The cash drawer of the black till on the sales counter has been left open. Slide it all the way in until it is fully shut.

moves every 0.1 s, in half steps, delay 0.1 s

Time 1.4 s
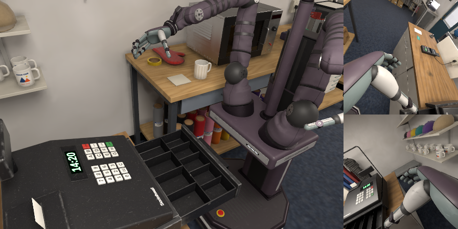C536 R485599477492548413400499509114t515476637i521609641m504609641r487610636l472611618e596564567 L599603353422552466443462573114t515524637i521391641m504391641r487390636l472389618e657565480

hold
R504506490500498504500
R512516476498494508500
R522530458498490516500
R529542442498488522500
R539554428500486526500
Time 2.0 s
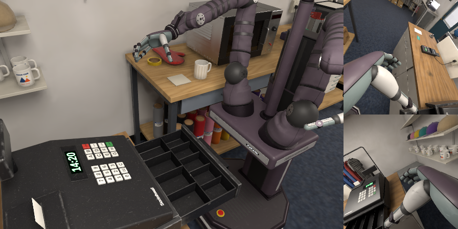C536 R487602472493547412400493505114t515476637i521609641m504609641r487610636l472611618e594564567 L599603353422552466443462573114t515524637i521391641m504391641r487390636l472389618e657565480

R549560415502482530500
R559562409504482532500
R565562407508482532500
R571560411512484532500
R577558413516484532500
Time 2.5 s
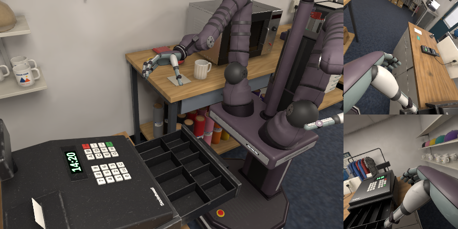C536 R501617451492550414406468490114t515476637i521609641m504609641r487610636l472611618e586561561 L599603353422552466443462573114t515524637i521391641m504391641r487390636l472389618e657565480

R585554419520486530500
R591552423522486530500
R597550431524486528500
R603548439528486526500
R609546447530486524500
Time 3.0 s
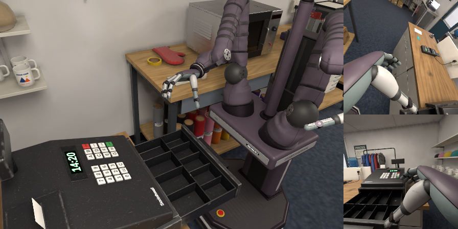C536 R521629435488562422417451473114t515476637i521609641m504609641r487610636l472611618e580559553 L599603353422552466443462573114t515524637i521391641m504391641r487390636l472389618e657565480

R613546455532486522500
R614550465534486520500
R614556473534488516500
R610562479536488514500
R606570483536486512500
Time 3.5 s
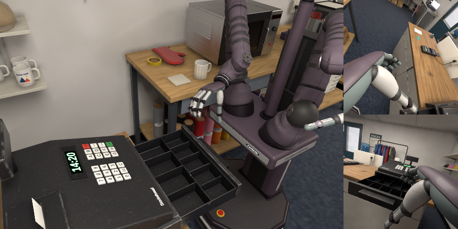C536 R545642428484577439428448454114t515476637i521609641m504609641r487610636l472611618e571558546 L599603353422552466443462573114t515524637i521391641m504391641r487390636l472389618e657565480

R596580483538486508500
R586590483538486504500
R566596477536486500500
R546596471534486498500
R518576472528490496500
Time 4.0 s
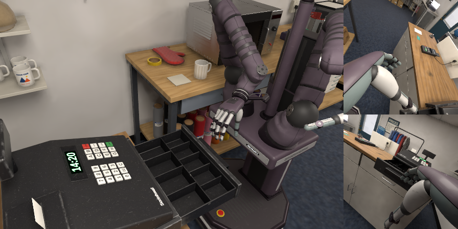C536 R563662425486591461436462434114t515476637i521609641m504609641r487610636l472611618e551563523 L599603353422552466443462573114t515524637i521391641m504391641r487390636l472389618e657565480

R494546474520492496500
R484520482512496496500
R486506490
hold
hold
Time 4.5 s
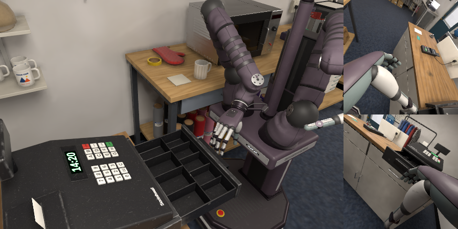C536 R562669421490595470437470428114t515476637i521609641m504609641r487610636l472611618e546566516 L599603353422552466443462573114t515524637i521391641m504391641r487390636l472389618e657565480

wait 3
R502498502
hold
hold
R500498502
hold
hold
R500498500
R492498496500498502500
R480498490
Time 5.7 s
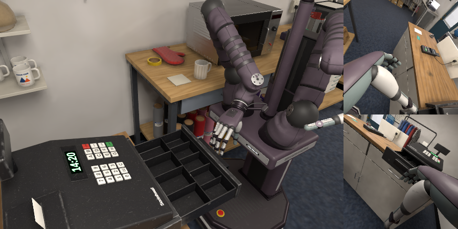C536 R562668421490595470437470428114t515476637i521609641m504609641r487610636l472611618e546566517 L599603353422552466443462573114t515524637i521391641m504391641r487390636l472389618e657565480

R470500484
R460500478500500502500
R448500473498500504500e476516494
R434500463
R424500457498500504500l500502499
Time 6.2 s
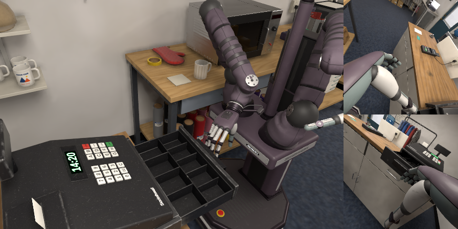C536 R553668417488594469439468428114t515476637i521609641m504609641r488610636l472610619e542569516 L599603353422552466443462573114t515524637i521391641m504391641r487390636l472389618e657565480

R415502453
R411502449498502504500
R409502449l500502499
R411500449498502504500l500503499e464530480
R413500449498502504500e464532480
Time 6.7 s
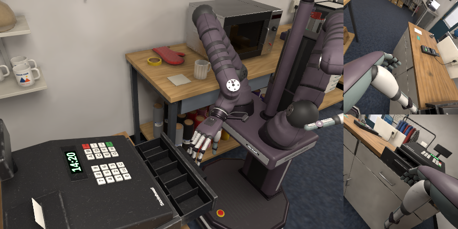C536 R537669407486594469439467428114t515475637i521609641m504609641r488610636l472610618e536573513 L599603353422552466443462573114t515524637i521391641m504391641r487390636l472389618e657565480

R415500451498504502500
R419500453498504502500
R432498461l500503498
R446498469498502502500
R462498478 L502498502
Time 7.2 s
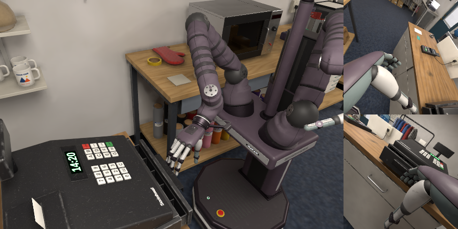C536 R518669395483593469438465430114t515475637i521609641m504609641r488610636l472611618e530579509 L599603353422552466443462573114t515524637i521391641m504391641r487390636l472389618e657565480

R474500484
R482498488l500503499
R488498492l500502499
R494498496498500502500l500501500
hold
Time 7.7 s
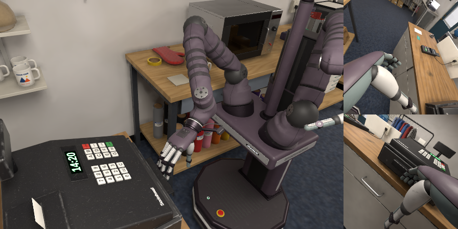C536 R512669392483593468438465430114t515475637i521609641m504609641r488609636l472610619e528582506 L599603353422552466443462573114t515524637i521391641m504391641r487390636l472389618e657565480

Rl500502499
Rr500503499l500501500
R496498500500500498500m500502500l500502499
Rm500503499r500504499l500504498
hold
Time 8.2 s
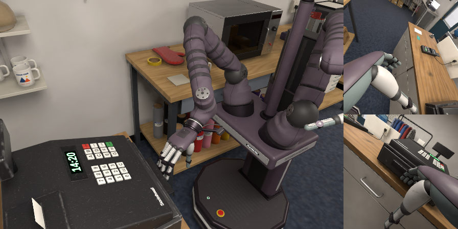C536 R512669391482593467438463431114t515475637i521609641m504608641r488608636l472609619e528582506 L599603353422552466443462573114t515524637i521391641m504391641r487390636l472389618e657565480

R498498502m500503499r499504499l499505497
R514498512m499504500r499504499
R536494524r499504499l499505497e508486514
R568486541m500501500l500503498e520474524
R591476553m500498500r500499500l500501499
R599462559r501498501
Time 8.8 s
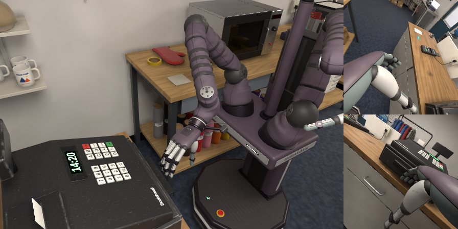C536 R517669395482593467437464431114t515475637i521609641m504612640r487613635l472611618e529580508 L599603353422552466443462573114t515524637i521391641m504391641r487390636l472389618e657565480

R595452555l500502499
R577452545r500499500
R556460533r500499500
R532474520
hold
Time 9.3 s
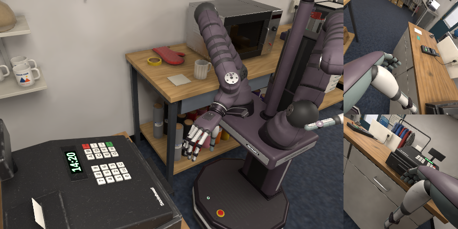C536 R535660405482593467438463431114t515475637i521609641m504610640r488610636l472611618e540570516 L599603353422552466443462573114t515524637i521391641m504391641r487390636l472389618e657565480

hold
hold
hold
hold
hold
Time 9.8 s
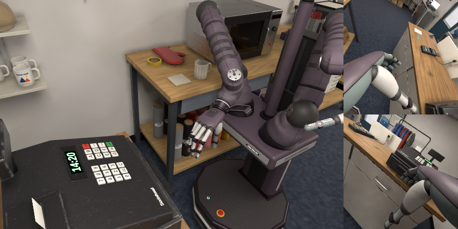C536 R537658406482593467438464431114t515475637i521609641m504610640r488610636l472611618e541569518 L599603353422552466443462573114t515524637i521391641m504391641r487390636l472389618e657565480

hold
hold
hold
hold
hold
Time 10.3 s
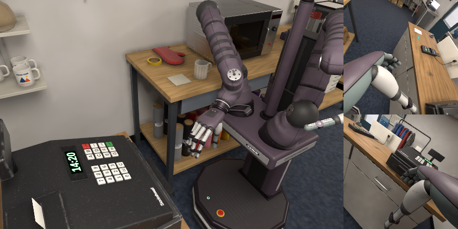C536 R537658406482593467437464431114t515475637i521609641m504610640r488610636l472611618e541569518 L599603353422552466443462573114t515524637i521391641m504391641r487390636l472389618e657565480

done
